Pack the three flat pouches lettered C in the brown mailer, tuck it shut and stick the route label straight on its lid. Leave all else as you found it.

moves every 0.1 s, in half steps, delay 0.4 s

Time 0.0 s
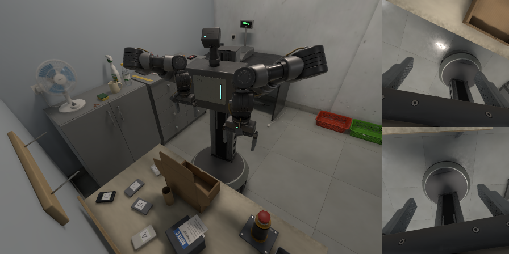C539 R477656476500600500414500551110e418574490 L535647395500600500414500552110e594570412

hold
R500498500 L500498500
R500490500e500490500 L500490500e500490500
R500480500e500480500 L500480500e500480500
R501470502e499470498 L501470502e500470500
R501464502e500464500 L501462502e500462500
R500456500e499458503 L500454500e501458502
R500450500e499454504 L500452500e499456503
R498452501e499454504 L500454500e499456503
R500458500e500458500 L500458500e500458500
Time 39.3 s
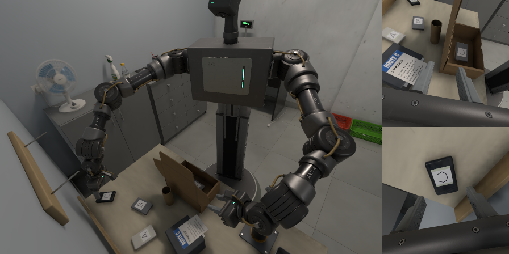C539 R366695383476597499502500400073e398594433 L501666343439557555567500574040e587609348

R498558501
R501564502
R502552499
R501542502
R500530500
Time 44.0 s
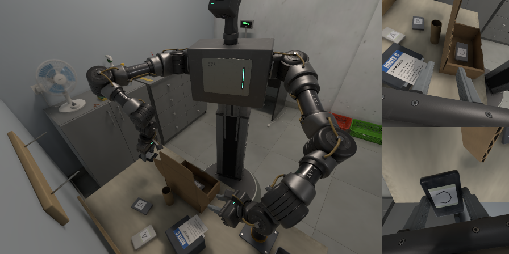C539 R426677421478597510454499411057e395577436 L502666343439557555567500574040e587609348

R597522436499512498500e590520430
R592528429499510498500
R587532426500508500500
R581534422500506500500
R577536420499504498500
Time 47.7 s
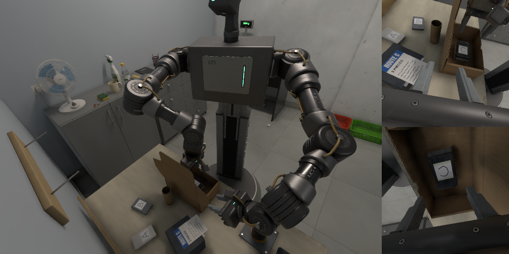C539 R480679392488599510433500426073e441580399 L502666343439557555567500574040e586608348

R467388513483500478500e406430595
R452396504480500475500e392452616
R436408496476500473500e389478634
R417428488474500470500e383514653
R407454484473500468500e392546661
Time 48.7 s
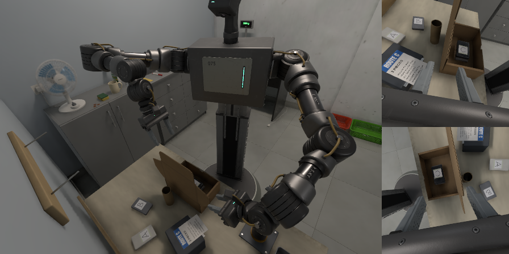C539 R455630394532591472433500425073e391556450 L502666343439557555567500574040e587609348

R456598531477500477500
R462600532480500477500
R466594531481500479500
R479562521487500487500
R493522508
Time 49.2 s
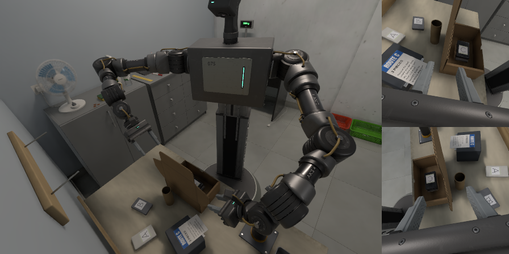C539 R436653401555568451433500425073e380585492 L502666343439557555567500574040e587609348

hold
hold
hold
hold
Re499494496
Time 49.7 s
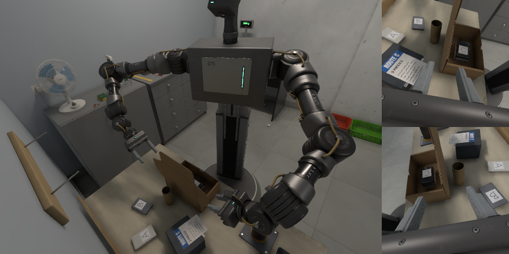C539 R431666406561557445433500425073e380591497 L501666343439557555567500574040e587609348

L500502500
R502500499e500490490 Le494492502
Re500486487 Le492486503
Re500482487 Le489480506
Re502482486 Le486480505
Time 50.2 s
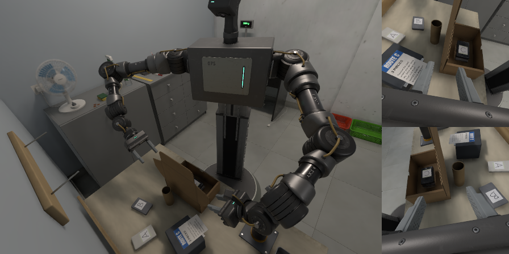C539 R432666405561557445433500425073e380591497 L501666343439557555567500574040e587609348

Re501480484 Le485478507
Re502480483 Le483476508
Re502480483 Le480474507
Re502480483 Le479474509
Re502480483 Le477474510
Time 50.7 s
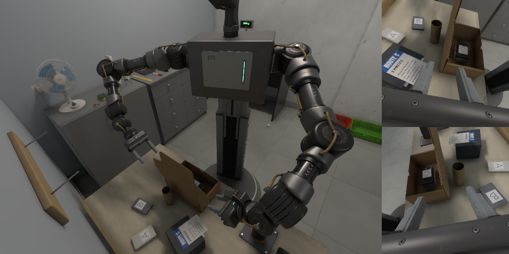C539 R432666405561557445433500425073e380587494 L502666343439557555567500574040e584605349

Re503482485 Le477476510
Re503486488 L501500502e479480509
Re503490490 Le485484507
R500498500 L500498500
hold
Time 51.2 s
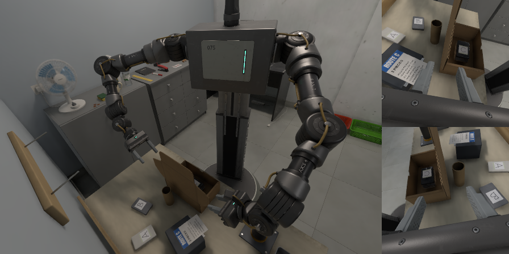C539 R432666405561557445433500425073e381582489 L502666343439557555567500574040e579598351

hold
hold
hold
R517512487500502500460 L484512512500500500488
R533526474500502500460 L470526526
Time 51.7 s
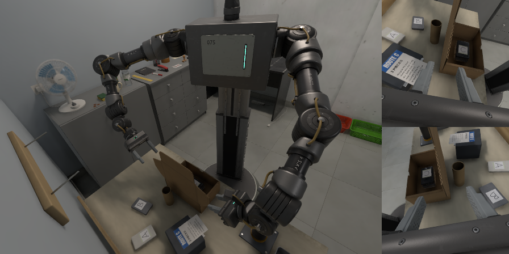C539 R432666405561557445433500425073e381579487 L502666343439557555567500574040e576595352

R536530472500500500460 L468532530
R529526475502500499466 L471528525
R527526476 L474524522
R524522479e512520466 L476522524
R516512488e507508480 L485514514
R505504496
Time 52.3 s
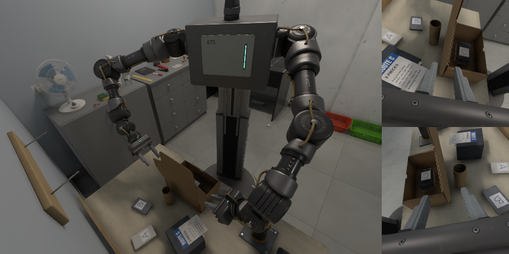C539 R438671400561557445433500426041e383585480 L496671348439557555567500574028e571599355

L500500500
hold
hold
hold
R500500500498500501472 L500500500500500500472
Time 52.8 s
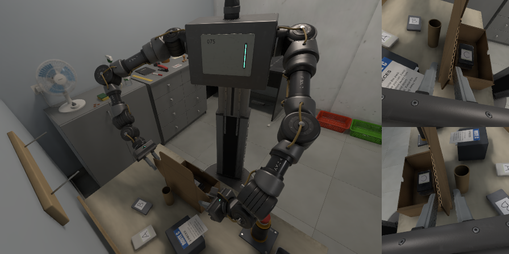C539 R442675397561557445433501426028e385588476 L492675352439557555567500574028e567600358

hold
R500500500500500500500
hold
hold
hold
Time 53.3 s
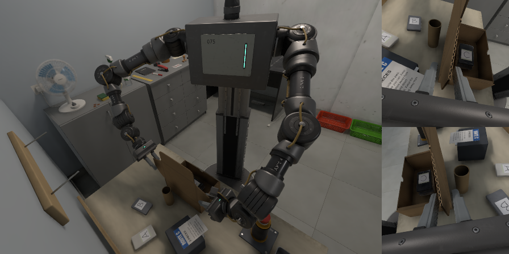C539 R442675397561557445433500426010e385588476 L492675352439557555567500574019e567601358

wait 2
R505500504500516500500 L503502508500484500500
R509500505500534500500 L504502512500468500500e625562505
R513500507500542500500 L507502515501458502500
R516500505500550500500 L505502516501450502500
R517500502499556498500 L503502518502444503500
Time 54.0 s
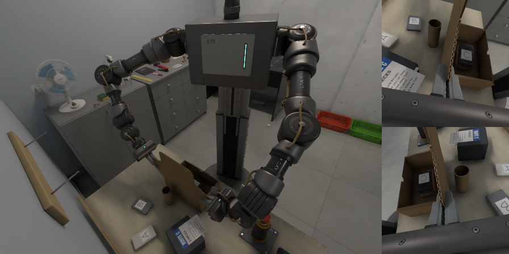C539 R442675397560557444432500427002e385588476 L492675352439558554566500575002e567601358

R518500504499558498500e522552509 L502500519502442503500
R518500501500558497500e529562495 L500500520502442503500
R522500499500558497500 L499502518501442504500
R520500497499558498500 L497502520500442503500
R520498497499556498500 L495500519500444503500
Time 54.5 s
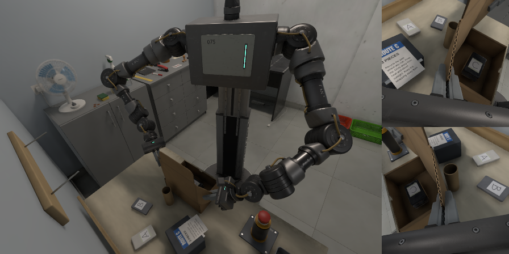C539 R444675399529557424407499464002e386594485 L494675355422559521527501596002e600619365

R520500497498554497500 L495500519500446503500
R518502497498548497500e628624505 L493502518500452503500
R518500497498538497500e634608530 L494502515500462503500e480538559
R518498494498536497500e658600555 L493500513500466503500e473532556
R516498495498540497500e700592560 L490500513498462504500e453544584
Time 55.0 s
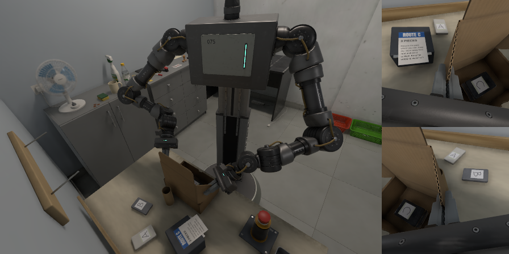C539 R449675399481557420403499523002e407626482 L493675359423558472467501594002e611638389

R515500496497544500500e723570543 L488500517499458506500e428550616
R515506503491542505500e693538528 L494506522493460513500e430542629
R519512511478534514500e642512530 L502514526481466522500e458528616
R519518515468520524500e589498547 L511518524469478532500
R520522520460506533500e565492558 L520524523460492536500
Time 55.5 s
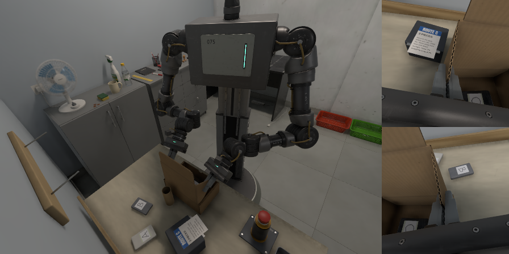C539 R452675398454557431416499555002e444649491 L492675361437558448437501578002e604646403

R520524523459498539500e557490552 L523528520454502538500
R521530524461498541500e557492519 L523532520454502538500
R516526518468498530500e544496491 L518528517465500530500
R509514508485498514500 L509514508481500515500
hold
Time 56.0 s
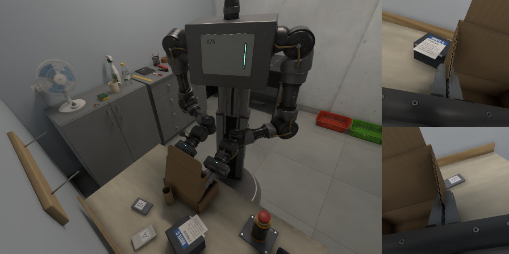C539 R457680402431520430429502570002e482652504 L495680368437521425423498564002e599653429

hold
hold
R500498500500500500540
R500500500500500500540
R500500500502500499540
